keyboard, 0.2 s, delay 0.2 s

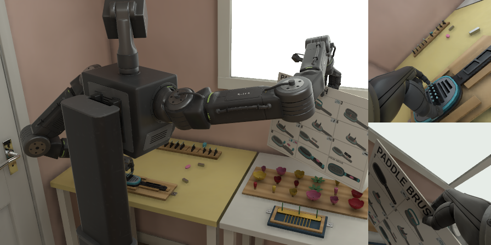R 456 476 1305, 0 100 0, 68 0 73, 0, tips 12 30 104, 16 42 105, 4 41 103, -10 37 102, -23 41 92. L -279 912 1535, 1 100 2, -40 2 -92, 36, tips 13 -6 104, 12 -73 105, 5 -36 62, -9 -34 53, -18 -33 48. Base. Camera 1758, -1 40 92, 100 4 0

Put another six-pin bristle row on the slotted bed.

L> d13 r12 w18 z2 thumb 0 1 0
